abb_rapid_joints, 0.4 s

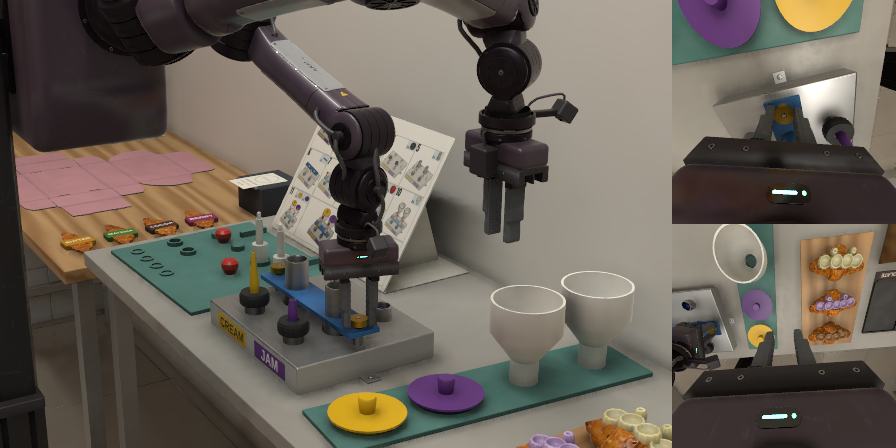R joints 122 60 -133 100 -72 12 126, 475 -361 1145, 0 0 -100, 1 -100 0, 28. L joints 74 -13 -115 62 -64 -5 -121, 413 -110 938, 0 1 -100, -95 31 0, 26. Torso joints 935. Base. Camera -366 -1400 1613, 47 82 -33, 87 -50 -1
T_ROB_R: MoveAbsJ [121.5,59.6,-133.3,100.1,-71.9,12.2,126.0], vmax, fine, tool0;
T_ROB_R: g_MoveTo 27.6;
T_ROB_L: MoveAbsJ [74.0,-12.9,-114.7,61.9,-64.5,-4.7,-120.7], vmax, fine, tool0;
T_ROB_L: g_MoveTo 26.3;
Set_torso [935.5];
Set_base [0.0,0.0,0.0];

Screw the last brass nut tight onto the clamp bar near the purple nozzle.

T_ROB_R: MoveAbsJ [121.6,59.7,-133.3,100.2,-71.9,12.1,126.0], vmax, fine, tool0;
T_ROB_L: MoveAbsJ [75.5,-13.7,-117.1,62.6,-62.9,-2.5,-129.8], vmax, fine, tool0;
T_ROB_L: g_MoveTo 0.0;
Set_base [0.0,-0.1,0.0];
